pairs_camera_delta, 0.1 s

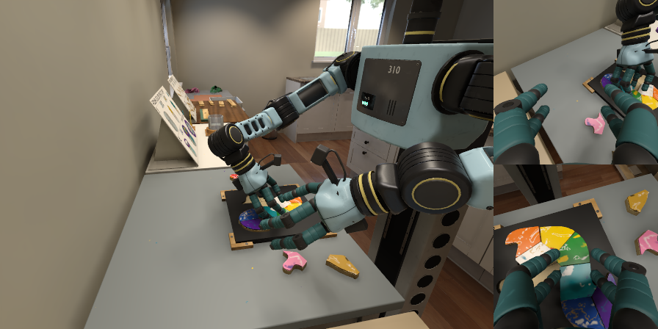R 76 114 673, 57 78 26, -13 40 -91, 43, tips 19 -30 131, 19 29 131, -19 30 131, -19 -30 131. L 66 93 441, -71 35 61, 50 -36 79, 80, tips 19 48 131, 19 -48 131, -19 -49 131, -19 48 131. Base. Camera 422, 1 -91 -41

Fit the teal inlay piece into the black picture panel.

R: position x=-1 y=+1 z=+1 grip=+1 thumb thumb_x=+0 thumb_y=+0 thumb_z=+0 index index_x=+0 index_y=+0 index_z=+0 middle middle_x=+0 middle_y=-12 middle_z=-2 ring ring_x=+0 ring_y=+12 ring_z=-2 | L: position x=+0 y=+0 z=+0 grip=+1 thumb thumb_x=+0 thumb_y=+1 thumb_z=+0 index index_x=+0 index_y=+0 index_z=+0 middle middle_x=+0 middle_y=+0 middle_z=+0 ring ring_x=+0 ring_y=+0 ring_z=+0 | base forward=+0 left=+0 turn_left=+0.0
